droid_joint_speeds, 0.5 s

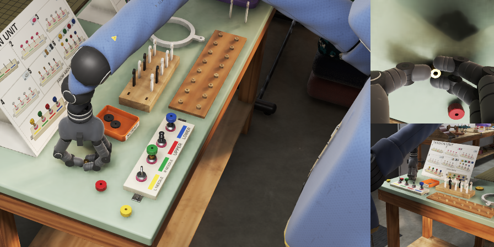R joints 116 -9 -114 87 -63 26 -29, 690 282 863, 0 0 -100, -80 -60 0, 0, tips 0 -13 158, 15 11 160, -15 8 159. Torso joints 543. Base. Camera -86 1071 2071, 37 -62 -69, -82 -56 6

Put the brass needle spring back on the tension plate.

[0.09, 0.01, 0.02, 0.00, -0.02, 0.09, -0.01, 1.00, 0.000, 0.000, 0.000, 0.000, 0.000, 0.000, 0.000, 0.000, 0.000, 0.000, 0.000, 0.000, 0.000]
